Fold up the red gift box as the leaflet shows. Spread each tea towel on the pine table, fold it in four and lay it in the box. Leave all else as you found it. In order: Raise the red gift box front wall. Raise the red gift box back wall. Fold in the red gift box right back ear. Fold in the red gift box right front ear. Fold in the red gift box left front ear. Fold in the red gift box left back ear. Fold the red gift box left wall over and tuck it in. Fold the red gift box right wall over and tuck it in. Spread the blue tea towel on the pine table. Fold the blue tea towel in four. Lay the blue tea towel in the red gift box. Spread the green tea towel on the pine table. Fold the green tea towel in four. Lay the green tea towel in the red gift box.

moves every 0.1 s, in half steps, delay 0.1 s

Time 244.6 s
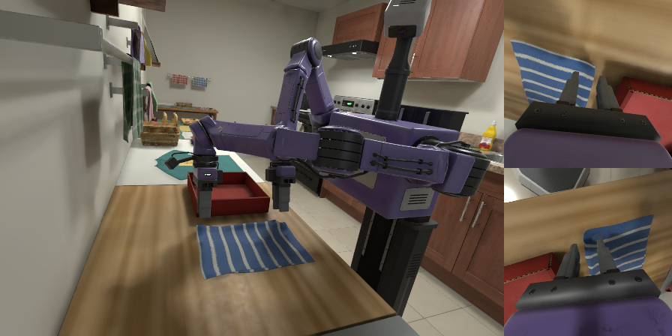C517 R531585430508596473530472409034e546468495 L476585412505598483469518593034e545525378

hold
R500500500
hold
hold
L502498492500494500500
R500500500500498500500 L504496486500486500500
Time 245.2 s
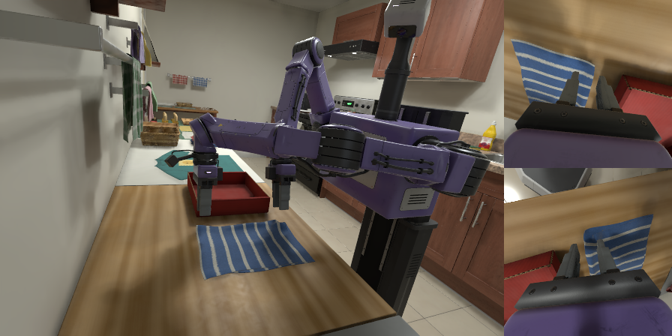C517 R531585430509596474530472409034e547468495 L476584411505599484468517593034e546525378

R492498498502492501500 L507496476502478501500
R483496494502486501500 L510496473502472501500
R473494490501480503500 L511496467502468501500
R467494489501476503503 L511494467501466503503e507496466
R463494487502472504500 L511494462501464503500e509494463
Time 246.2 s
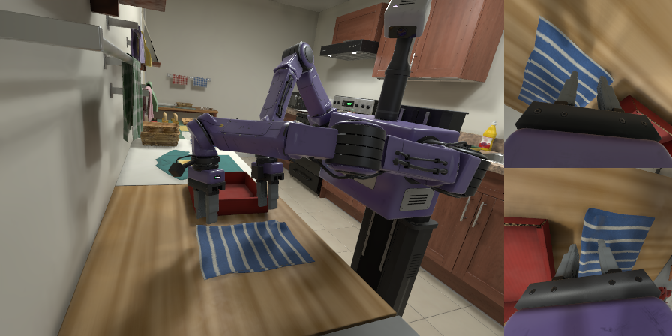C517 R519583426513597480559476423037e537474494 L481583397509599489428514568037e549520364

R450498478503460507500 L513498452501454503500
R448498477503458507500 L513500452501452503500e518494459
R445500478501458506500 L512502451501452503500
R444500477501456506503 L512504451502452501500
R442502476503456507500 L509504451502454501500
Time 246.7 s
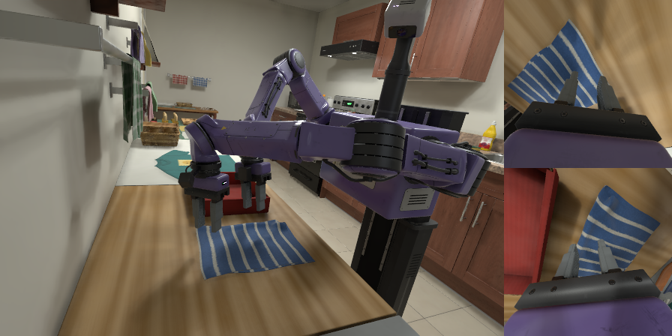C517 R508583421514598486580480444037e530481491 L483583388510599493409512540037e553519356

R443502474503456507500 L511504452502454501503
R445504475504456505500 L509506454502454501500
R445504475504456505500 L509508454502454501500
R444506477503456507500 L508510456501456503500
R445506475501458506500 L507512458501460503500
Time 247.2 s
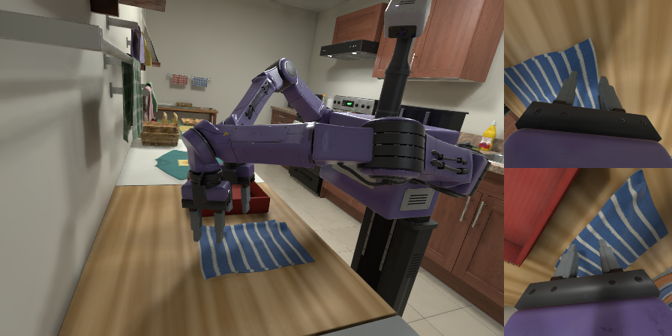C517 R497584416514599493595484472040e524490485 L485584378510599498401511509040e557517350

R446506476501458506500 L508512460501462503500e518506471
R448508477501460506503 L508514465502464501500
R450510478501462506500 L506518468502464501500
R452510480501462506500 L504520474502468501500
R456512480501464506500 L503522480501472503500
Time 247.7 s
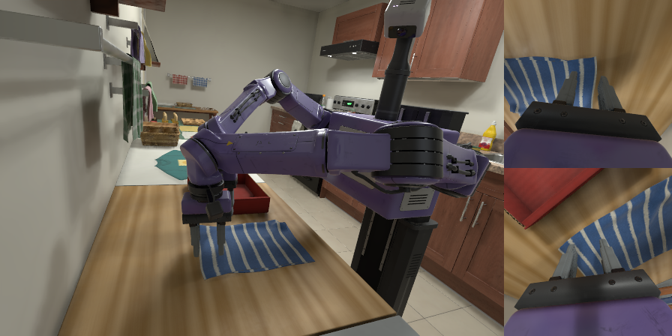C517 R486585411513599498599487500043e520500479 L486588371509600501402509483040e560518345

R458512481501466506500 L503520488501476503500
R462514481502470504500 L501514494
R465516485502472504500 L502508497500490500500
R472520488502474504500 L500502500
R476522493502478504500 L500502500
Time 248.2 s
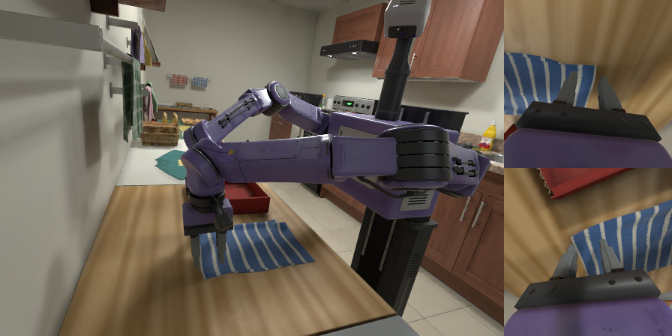C517 R478588408510599502597490521043e519509473 L487591369508600503404508472040e561518344

R487524494501484503500 L499508502
R492526498 L500516500
R498528499 L500524500
R500528500 L500528500
R500528500 L500528500
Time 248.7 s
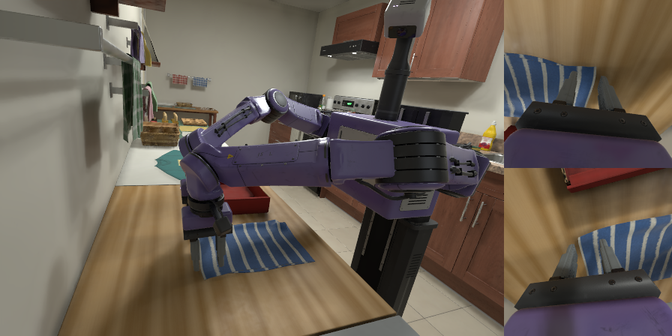C517 R476594407509600503596491528043e518514471 L486594369508600503404508472040e560520344

R500526500 L502528501
R500520500
L500510500
L500504500500500500503
hold
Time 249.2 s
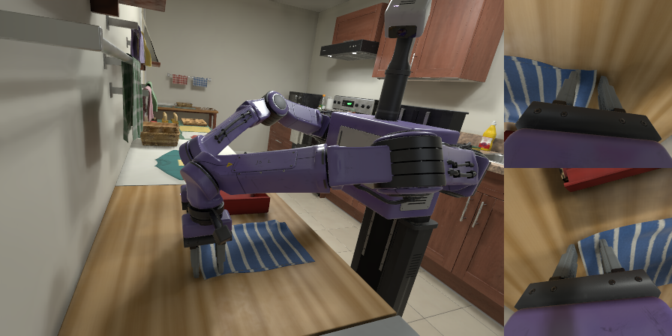C517 R476597407508600503596492528043e518515470 L487597369508600502404508472043e560521345

hold
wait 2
R503506502501500498495 L502504501501500498494
R506506501502500497490e496508502 L504504500502500497488
R508504502 L506504501
R510504504503500495493 L508504502502500497494
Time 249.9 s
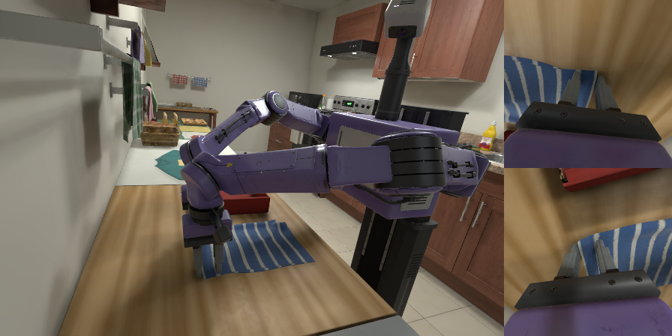C517 R477597407508600503596491528034e518515471 L487597369508600503404509472031e560521344

R511504505 L511504502
R512504503501500494494 L511504502500500496494
R512504503 L512504503501500494500
R512504503501500494494 L511502502501500494494
R512504503 L512502503
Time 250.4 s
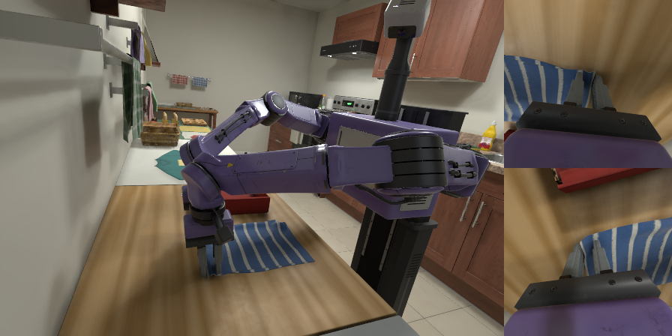C517 R478597408511599503595489528016e517515471 L488597370510599503405511472015e560521344

R511502505503500495494 L510502504502500497495
R512502503 L511502502502500497500
R510502504502500497495 L508502502502500497495
R510502504502500497495 L508502502500500496495
R507504504502500497500 L506502501500500496500
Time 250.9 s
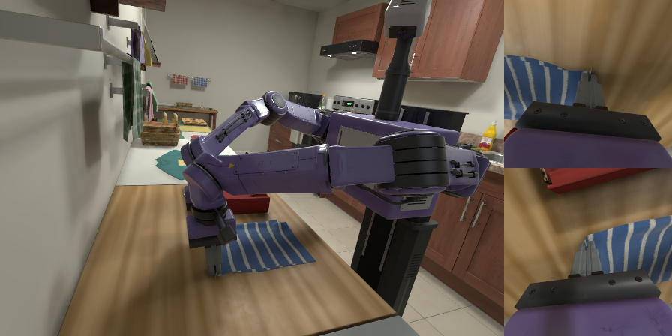C517 R480597408513599504595486528003e517515471 L490597370512599505405513472003e561521344

hold
hold
hold
hold
R502496501501500498500 L503494499501500498500
R505488503500498496500 L506486501502500497500e502500497
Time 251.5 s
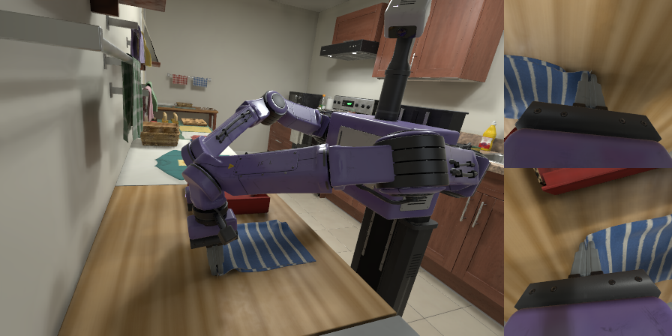C517 R481597408515599505595484527003e517515471 L491597371514599505405515472003e561521344

R508478502501498494500 L511476502501498494500e505494496
R512468503501498494500 L514466504501498494500
R517460506501498494500 L519458507501498494500
R522456506 L523454509500498496500
R525456509 L527454510
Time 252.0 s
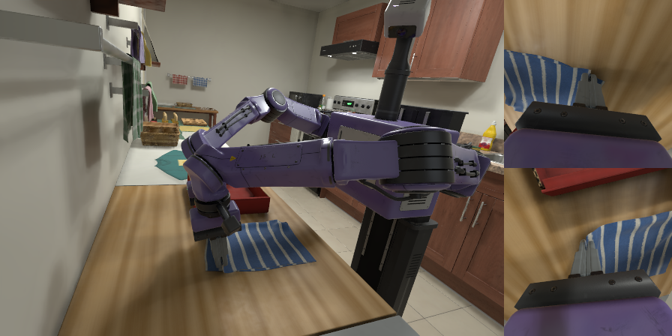C517 R484590409519598506594480529003e518511473 L494590371518598506406519471003e562518343

R530456509499498502500 L530456509500500500500
R533458511 L534458509498500503500
R535458512500500504500 L536460510
R537462513498500508500 L539462512498500508500e538474472
R537466513497500512500 L538466514498500511500e542478470
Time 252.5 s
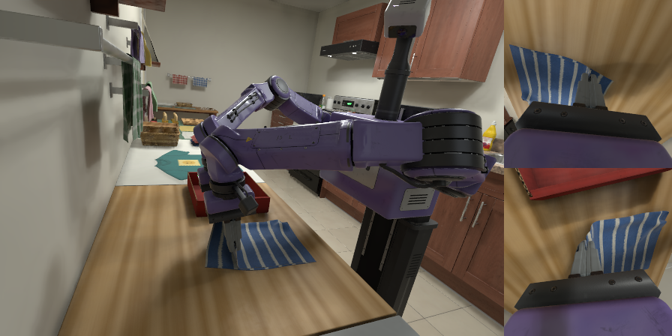C517 R490582411516599505594483529003e520501478 L501582374516599505406517471003e568511339

R541470514496500514500 L541470514496500514500e545480469
R543472515496500514500 L543472515496500514500e544482471
R544478516496500514500 L544478516496500514500
R544482516496500514500e522454533 L546482517494500513500
R544490516496500514500 L547490515494500513500
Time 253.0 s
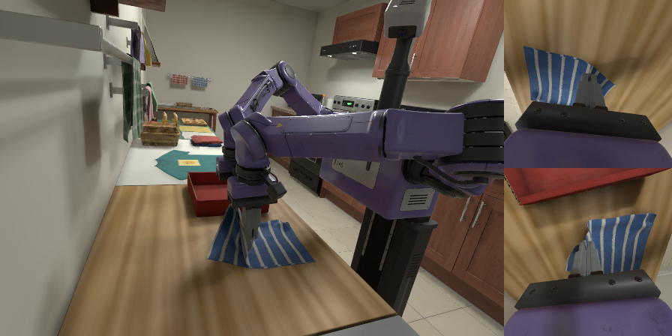C517 R499577414506600502595494530003e525489485 L509576377505600502405506470003e577507333

R544492516494500513500 L547492515494500513500
R543494515494500513500 L544496513496500514500
R539496512495500511500 L539496512497500512500
R531498510498500508500 L531498510498500508500
R524500507499500506500 L524500507499500506500
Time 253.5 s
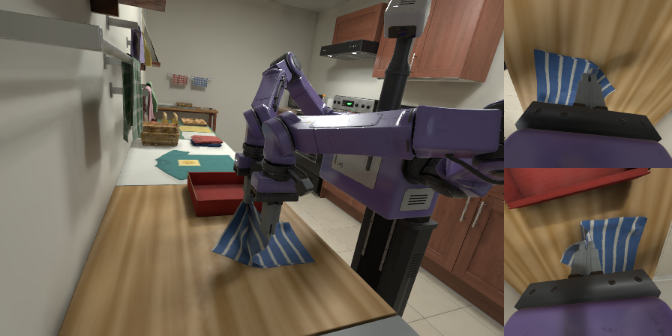C517 R507575417497600499595503530003e530482489 L518575379496600499405496470003e585505329

R513500506 L513500506
hold
hold
hold
hold
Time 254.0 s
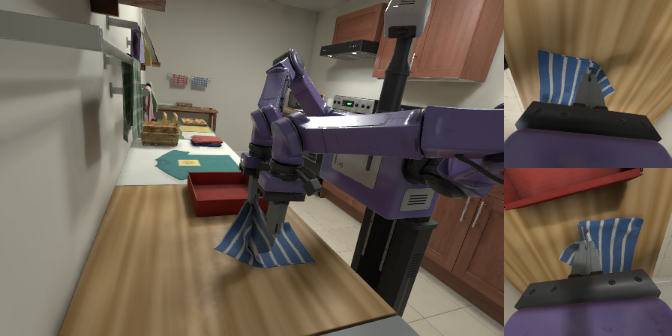C517 R509575418495600498595505530003e531480490 L520575380495600499405495470003e586505328

hold
R506502501499500502500 L506502501
R514504504500500504500 L514504504499500502500
R522506506499500506500 L522506506498500503500
R529508511498500508500 L530508509
R535512512496500510500 L535512512497500505500
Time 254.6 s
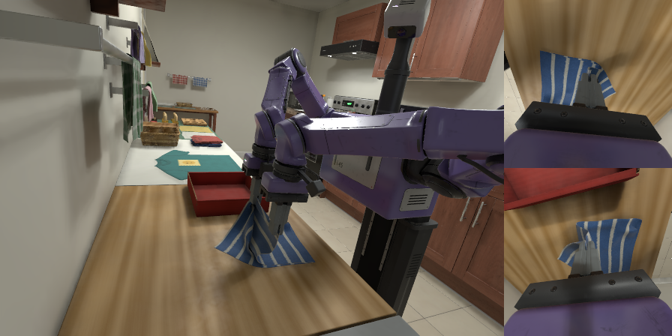C517 R512576418492600498595508530003e533478490 L523576381493600498405493470003e588505327

R538516514495500511500 L538518514499500506500
R540520515497500512500 L539522512499500506500e517514487
R541524514497500512500 L539524512499500506500
R539526512496500510500 L539526512
R538530514496500510500 L539528512498500503500
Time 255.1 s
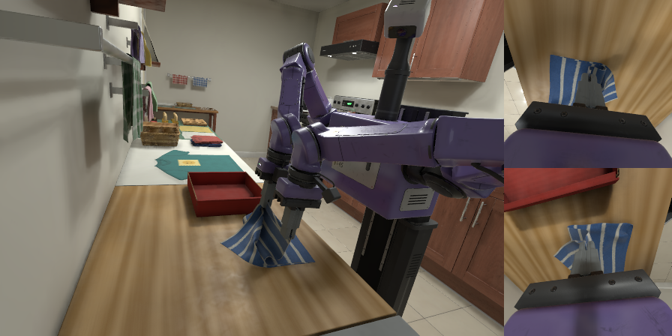C517 R520581421484599495594516529003e540474488 L530581383489599497405489470003e591507325

R535532515498500508500 L537532513498500503500
R534536514498500508500 L535534512498500503500
R533536511498500508500 L533538511
R530538509498500508500e533494466 L530538509501500503500
R525536509499500506500e524498468 L525536509
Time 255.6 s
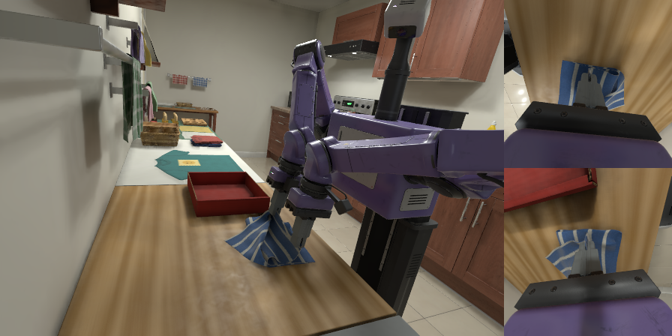C517 R527588423478597493593523529003e547471482 L537588386487599496405487470003e593509324

R521534508497500505500e517502473 L521534508
R515526507e510504480 L515528507
R513520506498500503500e504504486 L510522504
R508512502e501504491 L506512501
Re500502496
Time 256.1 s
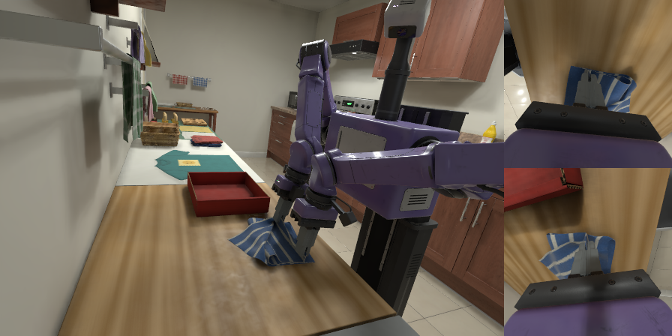C517 R530593425476597492592526528003e549472478 L540593387487599496405486470003e592511323

hold
hold
hold
R502498501501500498507 L502498501498500499507
R505496503502500497517 L504496500499500497517
R508494502501500494500 L508494502500500496500
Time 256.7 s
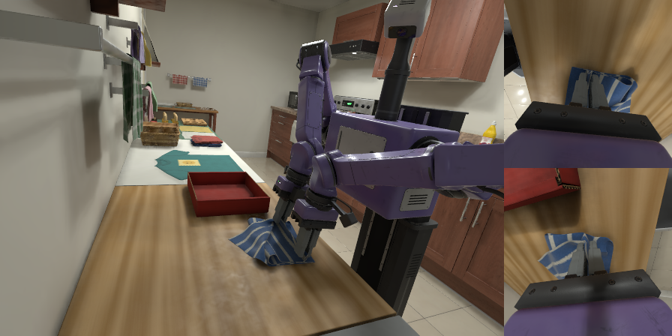C517 R531593425476597492592525529020e549472478 L541593387487599496405486470020e592511323

R508494502501500494510 L508494502501500494510
R508494502501500494500 L508494502501500494500
R508492502501500494505 L508492502501500494506
R504480500501500494500 L503480502503500495500
R502468501502500492506 L502468501503500495505
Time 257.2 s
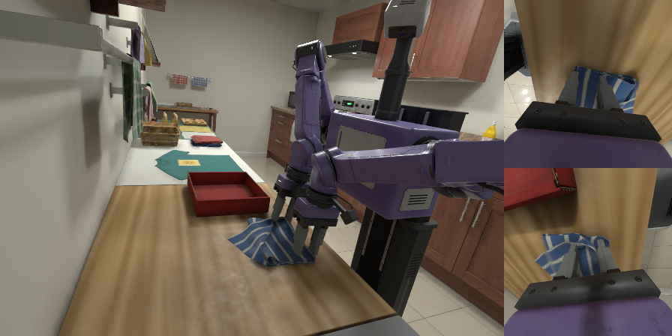C517 R532591425480598493593521529035e546472481 L543591387491600497405491470036e592510323

R500458500502500492500 L498458499501500494500e510490499
R498454499502500492505 L498454499501500494505
R498452499502500492500 L496452500501500494500
R498454499502500492500 L497454501501500494500
R498468499 L497468501
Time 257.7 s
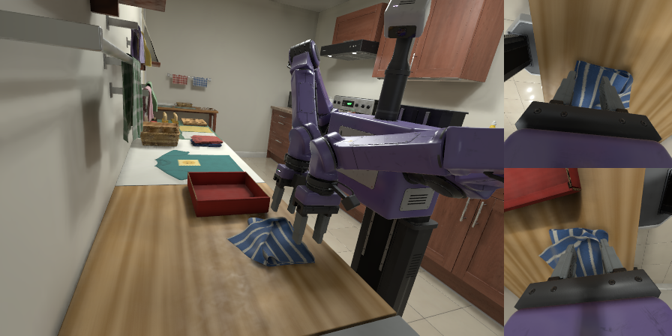C517 R532582425486599495594515529046e542471490 L542582387495600499405495470046e595507324

L500482500
R500494500 L500494500501500498500
hold
hold
hold
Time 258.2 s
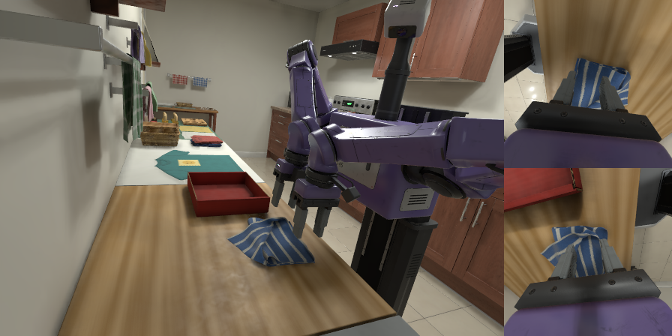C517 R532580425487599495595514529046e542471492 L542580387496600499405496470046e595506324

R495490511501500498500
R489480521502500497500
R479472534 L488500504500504500500
R471472543501500494497 L474500508500506500497
R462474550502498492500 L459498513500510500500
R455478554502498492500 L450498516500512500500
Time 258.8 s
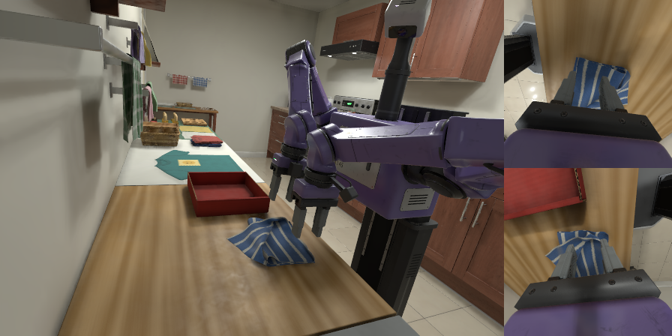C517 R529576430489599496595511529043e540471501 L540580388496600499404496472043e592505325

R446482556504498493500e476518570 L442498518501514498500
R443486559504500493500 L436498519501516498497
R441490558504500493500 L433500522501516498500
R442494556502500492497 L427500523500518500500e442506533
R445496551502498492497 L427504523500518500500e441510534
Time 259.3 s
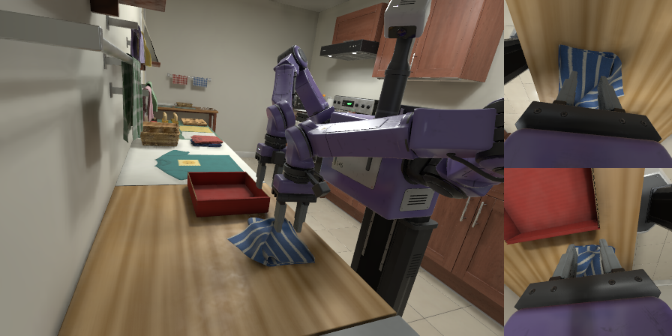C517 R517572442495600498595506531043e535475515 L527580392498600500402498482040e581505331

R447498547502498492500 L424506524500518500497e440514536
R453500542504500493500 L426508525500518500500e442518537
R460500534 L427512523500518500500
R473500521 L431516524500518500500
R486500510 L437520522500516500497
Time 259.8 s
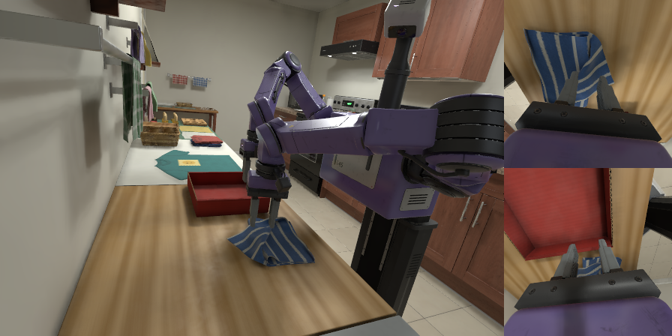C517 R507572451500600500595500531040e533479521 L512581396499600500400499495037e569508339

L442524521500516500500
L450528521500514500500
L461532518500512500500
L471532513502510501500
L483534508
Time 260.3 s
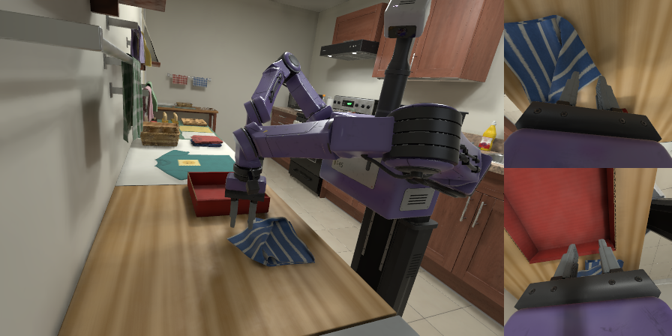C517 R506572452500600500595500531040e532479522 L501587401500600500400500506034e561513346

L492534502502504501497
L497534501500502500497
L500534500e493524500
L500534500
L500532500
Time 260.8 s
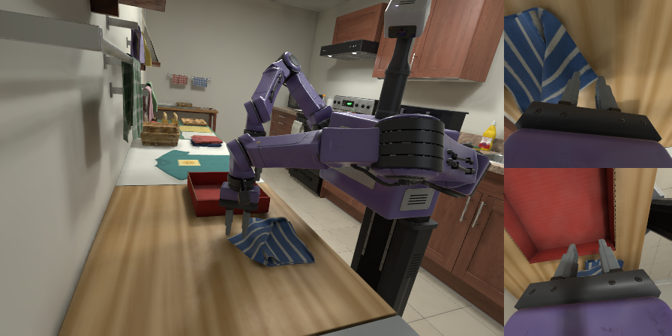C517 R506572452500600500595500531040e532479522 L500594401500600500400500508031e559517347

L500522500
hold
hold
hold
L503502499499500502496
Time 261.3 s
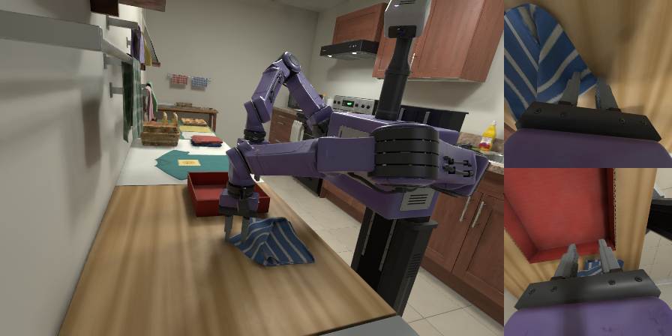C517 R506572452500600500595500531040e532479522 L500597401500600500400500508031e559518347

L506502499500500500490
L507502500
L508502498500500500496
L508502498
L508502498500500500495
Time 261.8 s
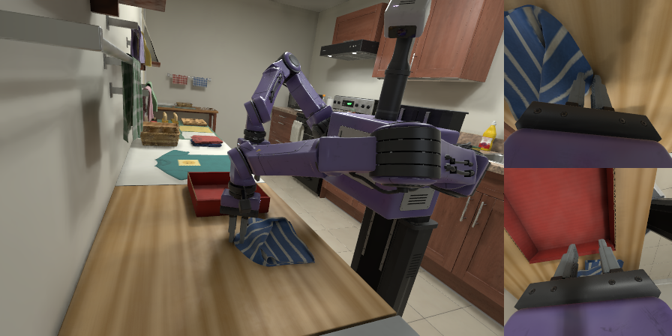C517 R506572452500600500595500531040e532479522 L501597401500600500400500508017e560518346

L507502500
L507502500500500500497
L507502500
L508502498500500500495
L510502499
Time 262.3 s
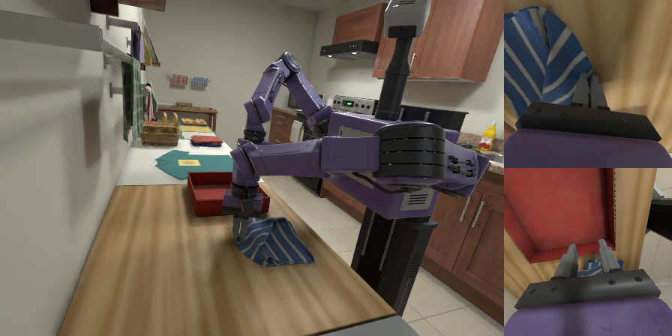C517 R506572452500600500595500531040e532479522 L502597401499600500400499508002e560518345

hold
L506502499
hold
L503502499
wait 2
L503494499499500497500
